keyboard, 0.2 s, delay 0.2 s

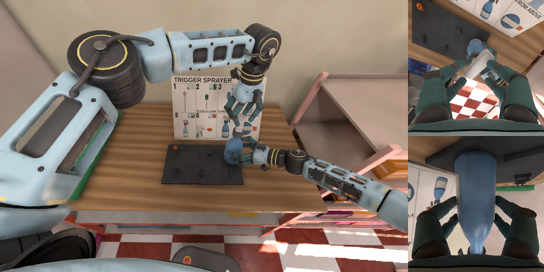R 131 534 377, -81 33 48, -51 0 -86, 56, tips 18 -36 131, 19 37 131, -19 36 131, -19 -37 131. L 124 358 381, 0 100 0, 92 0 40, 35, tips 19 26 131, 19 -25 131, -19 -26 131, -19 25 131. Head 12 50. Camera 627, 0 77 64, 100 0 0

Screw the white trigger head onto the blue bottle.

R> x15 L> f1 q24
